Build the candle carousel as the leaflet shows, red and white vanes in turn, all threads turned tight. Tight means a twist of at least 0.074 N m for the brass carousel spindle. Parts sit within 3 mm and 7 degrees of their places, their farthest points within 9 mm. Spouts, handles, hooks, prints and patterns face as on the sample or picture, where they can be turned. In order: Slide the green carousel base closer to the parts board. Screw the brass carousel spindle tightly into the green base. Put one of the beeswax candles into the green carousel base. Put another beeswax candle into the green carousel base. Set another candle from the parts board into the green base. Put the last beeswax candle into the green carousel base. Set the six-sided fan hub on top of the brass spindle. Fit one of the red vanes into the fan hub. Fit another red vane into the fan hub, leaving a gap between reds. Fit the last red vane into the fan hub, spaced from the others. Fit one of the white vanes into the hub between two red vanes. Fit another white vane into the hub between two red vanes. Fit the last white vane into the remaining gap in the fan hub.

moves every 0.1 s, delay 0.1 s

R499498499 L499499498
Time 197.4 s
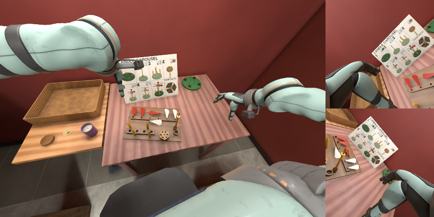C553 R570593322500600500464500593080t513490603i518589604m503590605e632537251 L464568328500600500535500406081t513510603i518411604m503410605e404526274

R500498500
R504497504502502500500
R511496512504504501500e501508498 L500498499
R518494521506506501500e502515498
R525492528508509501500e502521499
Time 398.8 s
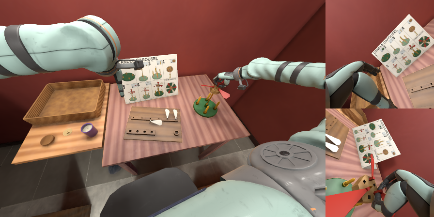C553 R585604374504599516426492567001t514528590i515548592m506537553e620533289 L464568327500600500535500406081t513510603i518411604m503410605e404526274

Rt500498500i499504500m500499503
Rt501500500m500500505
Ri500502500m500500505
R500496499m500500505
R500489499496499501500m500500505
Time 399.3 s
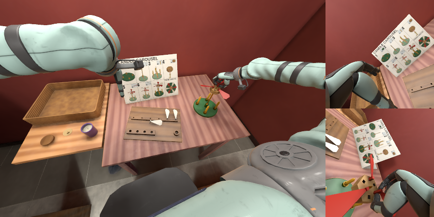C553 R585604374504599517427492567005t515527590i515552592m506537559e620532289 L464568327500600500535500406081t513510603i518411604m503410605e404526274

R500483499491499502500
R499487500489500503500
R499494500490500503500
R499497499494500502500e496503508
R500498499498500500500
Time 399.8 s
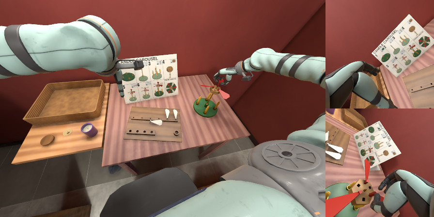C553 R585600374500600500426499567004t515527590i515552592m506537562e618534292 L464568327500600500535500406081t513510603i518411604m503410605e404526274

hold
R499498498t500502501i500497500
R499498498500500500500t500504501i501495500
Rt500504500i501495500
Rt500504500i501495500
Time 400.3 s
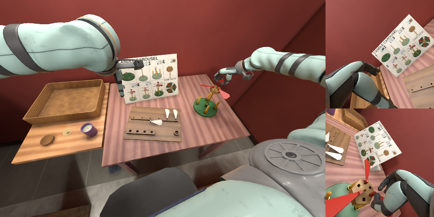C553 R585600374500600500426500567000t515530591i516548592m506537562e618533292 L464568327500600500535500406081t513510603i518411604m503410605e404526274

Ri500495500
Rt500503500i500495500
Rt500504500
R499501498t499504499
R499505498t500501499i501497498
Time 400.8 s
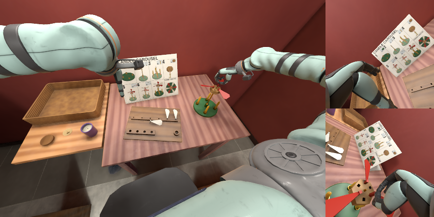C553 R585600374500600500426500567000t515534591i516543593m506537562e618534292 L464568327500600500535500406081t513510603i518411604m503410605e404526274

R499508498t500502498m500500498
R499510498m500500497
R499512498t501504498i501496498
R500513497t501506497i501494497m500500497
R501514497
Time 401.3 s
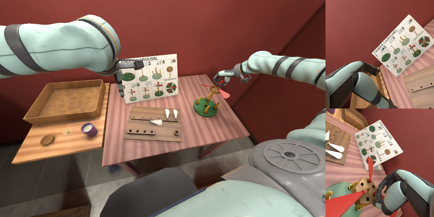C553 R585603375500600501426499568000t514533589i517542589m506537559e618535294 L464568328500600500535500406081t513510603i518411604m503410605e404526275

Rm500500497
R502513499
Rm500500497
hold
Rm500500498
Rm500501498
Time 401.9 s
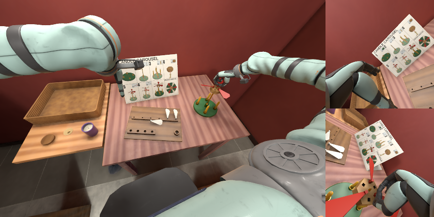C553 R585603375500600501426499567000t514533588i517542589m506537554e619535294 L464568328500600500535500406081t513510603i518411604m503410605e405526275

hold
Re503511498
Re504517499
Re505520497
Re505520496
Re505522496
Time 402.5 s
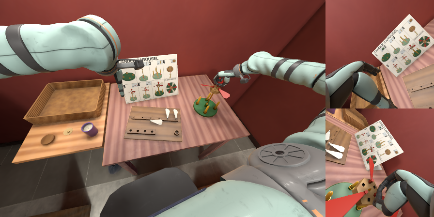C553 R585603375500600501426499567000t514533588i517542589m506538553e621541293 L464568328500600500535500406081t513510603i518411604m503410605e405526275

Re505525497
R502513498e504530496
Re503535496
Re501539497
Re498544498
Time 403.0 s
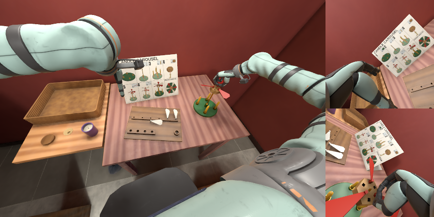C553 R585604375500600501426499567000t514533588i517542589m506538553e622555291 L464568328500600500535500406081t513510603i518411604m503410605e405526275

Re496541498
hold
hold
R503511499
R502505499t501505500i500497500m500500501
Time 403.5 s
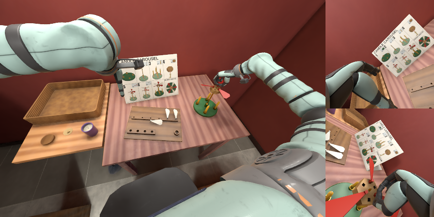C553 R585603375500600501426499567000t514533588i517542589m506538553e621563290 L464568328500600500535500406081t513510603i518411604m503410605e405526275

R501496499t501499502i499503502m500499504
R499482498t501493502i498510502m500499507
R492470495500499500500t501492502i499511502m499499507
R474474486501496500500t500493501i499509501
R459486479501492499500m500500503
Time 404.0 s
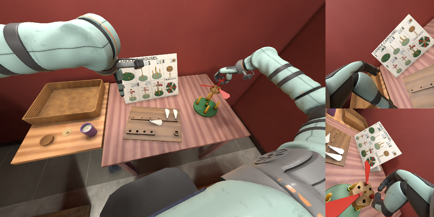C553 R582595372500600500425500566004t515527591i515551592m505537560e621557288 L464568327500600500535500406081t513510603i518411604m503410605e404525273

R453500477501490499500
R453511478501489499500m500500501e495514506
R454518479501489500500
R455521479501490500500
R455523479501490500500
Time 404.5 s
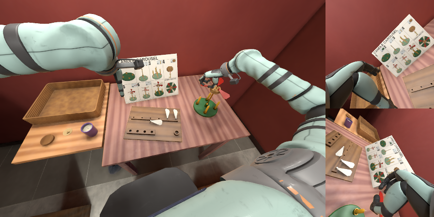C553 R557600361502600502414501551008t514525591i515554592m505537562e620562291 L464568327500600500535500406081t513510603i518411604m503410605e404525274

R456524479501489500500
R457525479501489500500
R458527480501490500500
R459529481501490500500e479533509
R460531481501490500500e476535508
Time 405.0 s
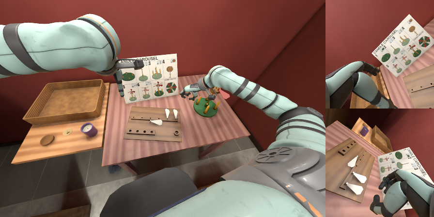C553 R534615351503600505406501534008t514525591i515554592m505537562e611577297 L464568327500600500535500406081t513510603i518411604m503410605e404525274

R462532482502489500500e475533506
R465533483502489500500e475531504
R470531485502490500500
R477528488502490500500
R486523493501490500500
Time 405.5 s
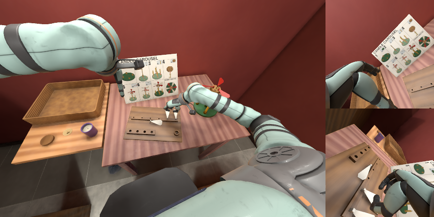C553 R516633342502600508401501514008t514525591i515554592m505537562e599592299 L464568327500600500535500406081t513510603i518411604m503410605e404525274

R493517496501491499500
R497508498501494500500
hold
R500499499
hold
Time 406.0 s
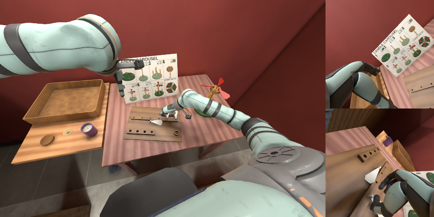C553 R513640341501600509400501503008t514525591i515554592m505537562e596595299 L464568327500600500535500406081t513510603i518411604m503410605e404525274

R500499499
R501504499
R501509500500500499500
R501510500
R500509500
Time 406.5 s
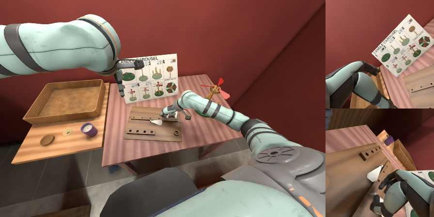C553 R513643341502600509400501503008t514525591i515554592m505537562e596596298 L464568327500600500535500406081t513510603i518411604m503410605e404526274

R500507500
R500505500
hold
hold
Rt500503500i500497500
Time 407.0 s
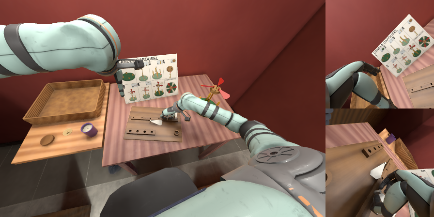C553 R513646342502600509400501503008t514525591i515554592m505537562e595597297 L464568327500600500535500406081t513510603i518411604m503410605e404526274

Rt500505500i500495500
Ri500495500
Ri501495500
Ri501494500
Rt500502500
Rt500503500i500495499
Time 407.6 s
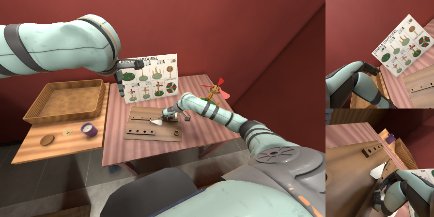C553 R513646342502600509400501503000t514529591i516547592m505536562e595597297 L464568327500600500535500406081t513510603i518411604m503410605e404526274

Rt500500499i500498499
Rt501503497i501497497m500500499
Rt501505496i501495496m500500497
hold
Rt501505498i501494497m500500497
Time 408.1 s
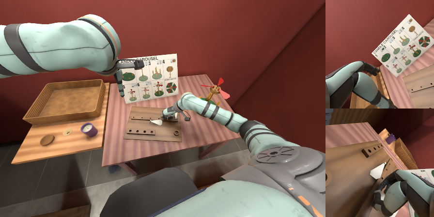C553 R513646342502600509400501503000t515530589i516545591m505537560e595597297 L464568327500600500535500406081t513510603i518411604m503410605e404526274

Rm500500497
hold
Rt500505498m500500497
R500497499
R500491499
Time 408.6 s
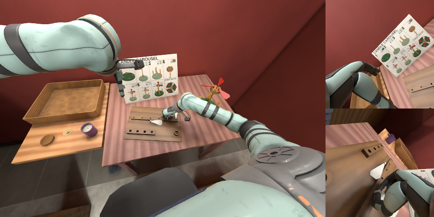C553 R513646342502600509400501503000t515531590i516545592m505537556e595597297 L464568327500600500535500406081t513510603i518411604m503410605e404526274

R501483499m500500498
R504473501501498500500
R509465503501495500500
R516459506500494499500m500501499e512476509
R523454510500494499500e514472508
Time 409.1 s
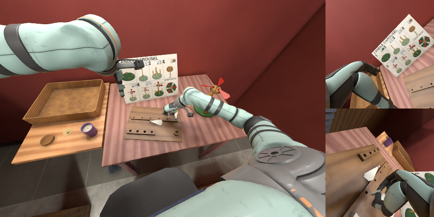C553 R516633343501599511400502499000t514531590i516545592m505537554e600588301 L464568327500600500535500406081t513510603i518411604m503410605e404526274

R528454513500495499500
R531457515500494499500
R534459516500494499500
R536460516500494500500
R537462517501494500500
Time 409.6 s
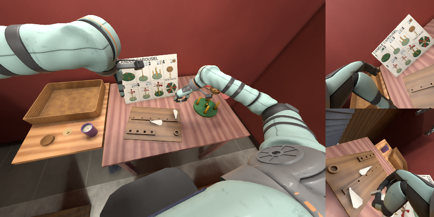C553 R533610352501599511401503488000t514531590i516545592m505538553e609571302 L464568327500600500535500406081t513510603i518411604m503410605e404526274

R538464518501495499500
R540467518500495499500
R541470519500494499500
R543473520501494499500
R545478521501494499500
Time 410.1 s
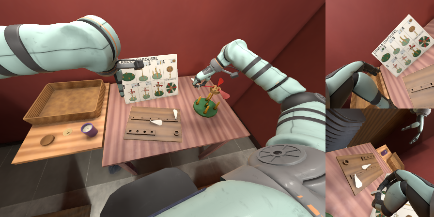C553 R555592363500599513403503477000t514531590i516545592m505538553e612559303 L464568327500600500535500406081t513510603i518411604m503410605e404526274

R546489521501495498500
R545500520501495498500
R534514515500494498500
R520525509500494498500
R510526504501495498500
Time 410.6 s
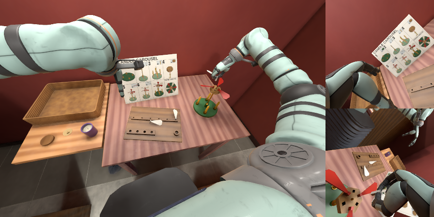C553 R577593373499599513406504466000t514531590i516545592m505538553e607559307 L464568327500600500535500406081t513510603i518411604m503410605e404526274

R503520500501495499500
R500510498
hold
R499499498500500499500
hold
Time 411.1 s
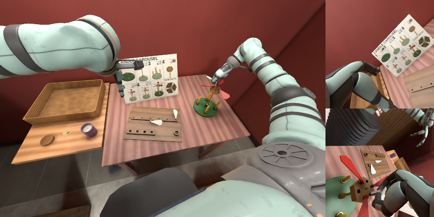C553 R579600374499599514408505461000t514531590i516545592m505538553e606562308 L464568327500600500535500406081t513510603i518411604m503410605e404526273

hold
R499499499501503502500
R499500499502505504500
R499500498502506505500
R499500498502506504500
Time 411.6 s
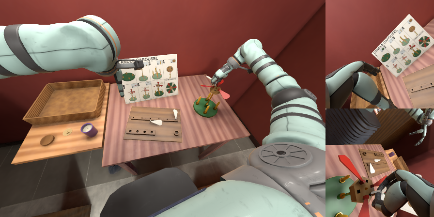C553 R579601374497599516406502465000t514531590i516545592m505538553e608563306 L464568327500600500535500406081t513510603i518411604m503410605e404526273

R499500499502504502500
R499501499501502501500
R499501499
R500502499
R500503498
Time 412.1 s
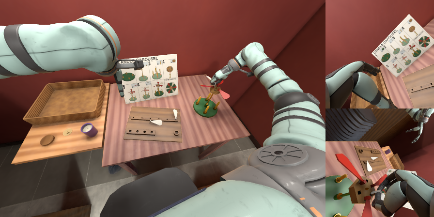C553 R579602374494598518404500470000t514531590i516545592m505538553e609564305 L464568327500600500535500406081t513510603i518411604m503410605e404526274

R500503498
hold
hold
hold
Rt501502499i501497498
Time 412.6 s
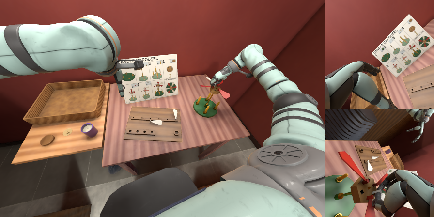C553 R579603374494598518404500470000t514531590i516545592m505538553e609565305 L464568327500600500535500406081t513510603i518411604m503410605e404526274

Rt500500501i500499500
Rt500499500i500501500
Rt500498500i500502500
Rt500498500i500503500
Rt500497500i499503500
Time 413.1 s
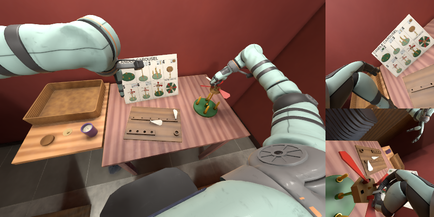C553 R579604374494598518404500470001t514529590i516547592m505538553e609565304 L464568327500600500535500406081t513510603i518411604m503410605e404526274

Ri499503500
Ri499503500m500500501
Ri500503500m500499504
hold
R499494499497500499500
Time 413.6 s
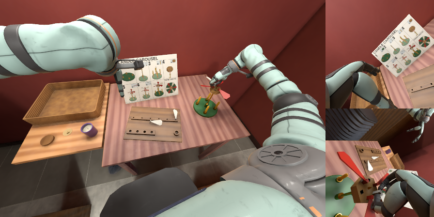C553 R579604374494598518404500470005t514526590i515551592m505537556e609565304 L464568327500600500535500406081t513510603i518411604m503410605e404526274

R499487499493500498500
R499485499490500497500t501501500m500500502
R499491499489500496500m500500504
R499497498491500496500m500500504
Rm500500503
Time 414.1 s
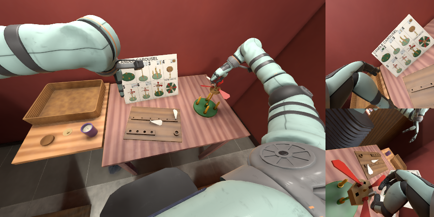C553 R579600374499600502405500470004t515527590i515552592m505536560e603561311 L464568327500600500535500406081t513510603i518411604m503410605e404526273

R500498498499500500500
Rm500500501
Rt499504501i500495500
hold
Rt500504500i501495500
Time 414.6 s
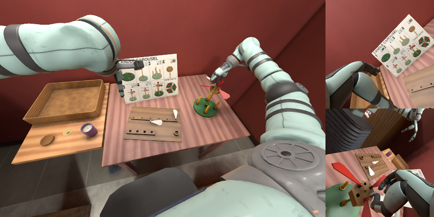C553 R579600374500600500405500470001t515529590i515550592m505536562e602560312 L464568327500600500535500406081t513510603i518411604m503410605e404526274

Rt501503500i501495500
Rt500503500i500495500
Rt500503500i500496499
R500500498t500504500
R500503499t500500499
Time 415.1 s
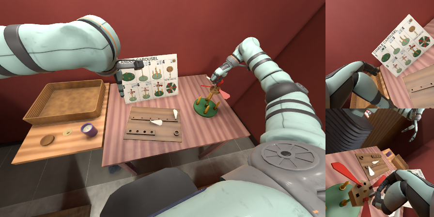C553 R579600374500600500405500470000t515533591i516544592m505536562e602561311 L464568327500600500535500406081t513510603i518411604m503410605e404526273

R500507499t501502498i501497498m500500499
R501509498t501502498i501496498m500500498
R501511498t501505497i501494497m500500497
R501512498t501506497i501494497
R502513498t501506498m500500497
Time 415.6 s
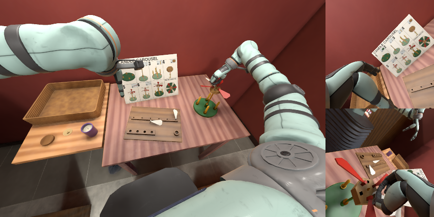C553 R579603375499600501405500470000t515533589i516542589m505536560e602563312 L464568327500600500535500406081t513510603i518411604m503410605e404526274

R503513499i501495499
R503513500m500500497
hold
Rm500500497
hold
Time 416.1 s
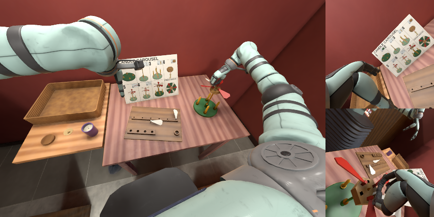C553 R580604375500600501404500471000t515534588i518541588m505536556e602563313 L464568328500600500535500406081t513510603i518411604m503410605e405526275

hold
Rm500501499
R503508499t501504500i499497500
R503501498t500499502i498502502m500500503
R499491497t500494503i498509503m500500506
R492478494t500491502i498512502m500501506
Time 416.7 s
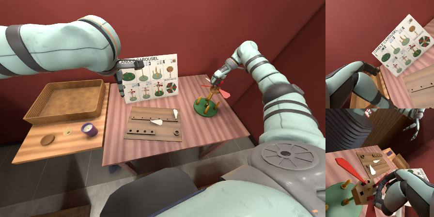C553 R579602374500600500405500470000t515532589i517544590m505537557e602562312 L464568327500600500535500406081t513510603i518411604m503410605e404526274

R480474488501497500500t500493501i498510501m500500505
R464481481503492500500m500499504
R455491477504488501500
R452498477504486502500m500500501
R452503478504485503500
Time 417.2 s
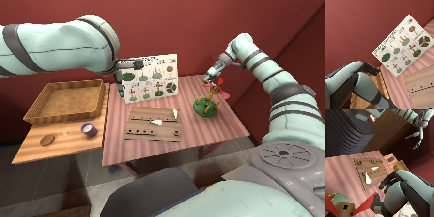C553 R561595365499600505410502455007t515525590i515554591m505536562e605561309 L464568327500600500535500406081t513510603i518411604m503410605e404526274

R453506478504484503500
R454508478504484503500
R454510478504484504500
R454512478504484504500
R454513478504484504500
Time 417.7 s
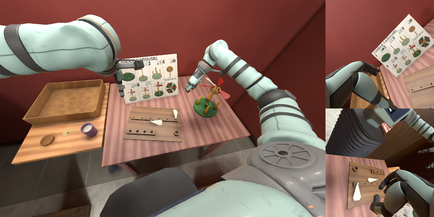C553 R535601354491599512428502431008t514525590i515554591m505537562e598570312 L464568327500600500535500406081t513510603i518411604m503410605e404526274

R456515479504484504500
R457517480504484504500e472526507
R457519480503484504500
R458521480503485504500
R460524481503485505500
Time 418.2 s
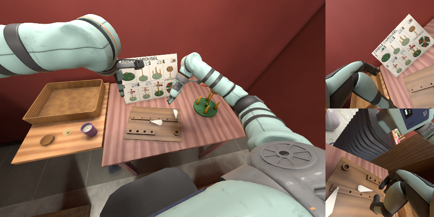C553 R509612342479597514454503411008t514525590i515554591m505537562e584582315 L464568327500600500535500406081t513510603i518411604m503410605e404525273

R461527482503484505500
R464530484503484505500
R467533486502485505500
R473535488502485505500
R481534491502485505500
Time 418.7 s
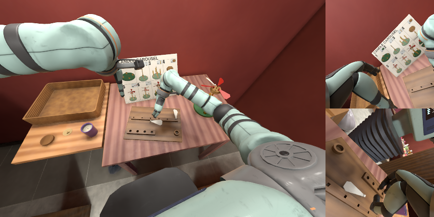C553 R493629336468594510479503402008t514525590i515554591m505537562e567595313 L465568327500600500535500406081t513510603i518411604m503410605e405525274

R488529494502486505500e477515491
R494522497502487504500e481511493
R498514499501490503500e488505497
hold
R500499499
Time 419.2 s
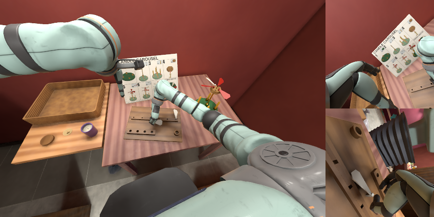C553 R489640334460592504499504400008t514525590i515554591m505537562e559599310 L465568327500600500535500406081t513510603i518411604m503410605e405525274

hold
hold
R499503499
R497508500
R496510500
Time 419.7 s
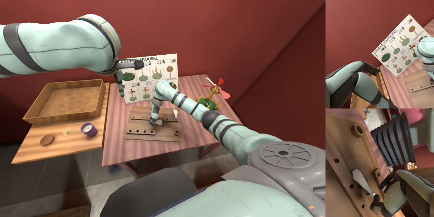C553 R488642334460592504499504400008t514525590i515554591m505537562e558600310 L464568327500600500535500406081t513510603i518411604m503410605e405525274

R496509499
R497506499
R498504499
R498501499
hold
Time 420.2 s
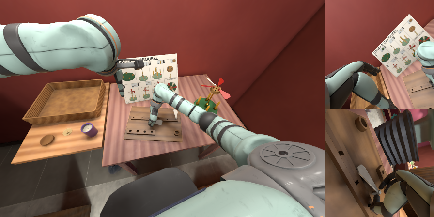C553 R486646334460592504499504400008t514525590i515554591m505537562e556601309 L465568327500600500535500406081t513510603i518411604m503410605e405525274

hold
Rt500503500i500497500
Rt500505500i500495500
hold
Ri500495500
Ri500495500
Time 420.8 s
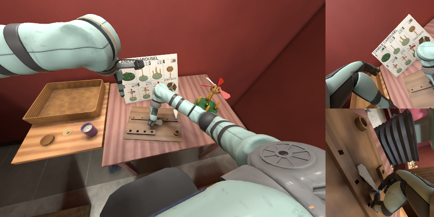C553 R486646334460592504499504400001t514529591i515550592m505537562e556601309 L465568327500600500535500406081t513510603i518411604m503410605e405525274

Rt500502500i501495500
Rt500503500i501495500
Rt500500499i500499499
Rt501502497i501497497m500500498
Rt501505496i501495496m500500497
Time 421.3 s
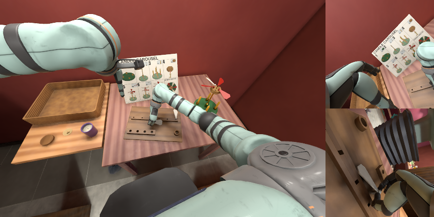C553 R486646334460592504499504400000t514530591i516546592m505537562e556601309 L465568327500600500535500406081t513510603i518411604m503410605e405525274

hold
Rm500500497
Rt501505499
Ri501495498m500500497
hold
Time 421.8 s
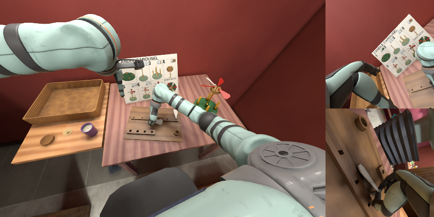C553 R486646334460592504499504400000t515531590i516545591m505537558e556601309 L465568327500600500535500406081t513510603i518411604m503410605e405525274

Ri501494497m500500497
R501498499
R501491499
R502483500t500506498m500501498
R508478501500505500500
